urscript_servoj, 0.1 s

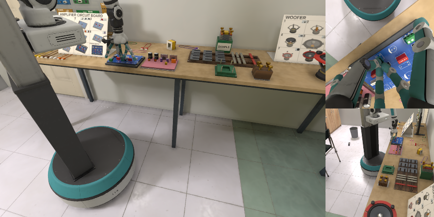R joints -10 32 134 0 14 -25, 413 62 841, 0 0 -100, 82 57 0, 2, tips 0 -8 147, 98 -32 140, 6 8 147, -6 7 147, -98 -31 140. Torso joints 732. Base. Camera -81 -889 1239, 52 58 -63, 74 -67 -1
servoj([-0.1711, 0.5665, 2.3317, 0.0072, 0.2423, -0.4421])
rq_move(251)
set_thumb([0.000, -0.008, 0.147])
set_index([0.098, -0.032, 0.140])
set_middle([0.006, 0.008, 0.147])
set_ring([-0.006, 0.007, 0.147])
set_little([-0.098, -0.031, 0.140])
set_torso([0.732])
set_base([0.000, 0.000, 0.0000])

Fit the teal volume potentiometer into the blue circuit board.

servoj([-0.1707, 0.5720, 2.3304, 0.0066, 0.2382, -0.4417])
rq_move(255)
set_thumb([0.000, -0.003, 0.144])
set_index([0.099, -0.032, 0.140])
set_middle([0.003, 0.004, 0.145])
set_ring([-0.003, 0.004, 0.145])
set_little([-0.098, -0.032, 0.140])
